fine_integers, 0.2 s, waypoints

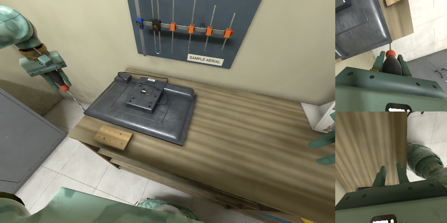R 354 -329 968, 0 1 -100, -100 0 0, 30. L 485 524 923, -5 -1 -100, -76 65 3, 35. Base. Head 11 53. Camera 183 14 1262, 59 12 -80, 20 -98 0
35415,-32863,96779,-22219,22184,136,2984,48532,52364,92309,13044,-28090,-195,3466,0,0,0,2001,9214

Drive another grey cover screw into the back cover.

35470,-32815,96778,-22226,22191,140,2984,48546,52429,91767,5203,-30574,-372,0,11,-20,3,1998,9209
